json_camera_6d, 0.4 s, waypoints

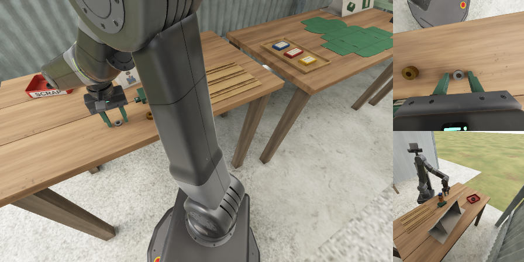R -277 -36 628, 0 63 78, -90 34 -28, 45. Base. Head 11 51. Camera 1303, 0 -63 -78
{"arm": {"position": [-0.277, -0.036, 0.628], "rotation": [0.439, 0.698, -0.566, -0.899, 0.339, -0.278], "gripper": 0.045}, "base": [0.000, 0.000, 0.000], "head": [0.200, 0.891]}

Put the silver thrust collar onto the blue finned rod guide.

{"arm": {"position": [-0.277, -0.034, 0.631], "rotation": [0.439, 0.705, -0.557, -0.898, 0.340, -0.278], "gripper": 0.005}, "base": [0.000, 0.000, 0.000], "head": [0.205, 0.891]}
